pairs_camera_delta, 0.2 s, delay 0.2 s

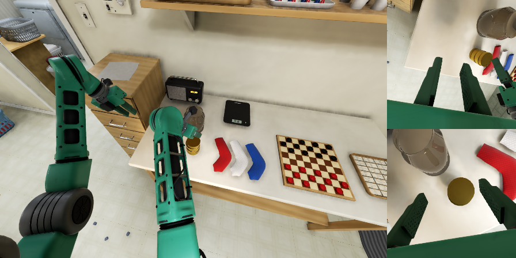R -17 9 641, 26 13 95, 87 39 -30, 92. L -270 -66 604, 38 42 82, 93 -18 -33, 32. Base. Camera 694, 0 -60 -80

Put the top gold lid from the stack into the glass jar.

R: position x=+15 y=+25 z=+39 rotation rx=+0.1 ry=+0.4 rz=+0.5
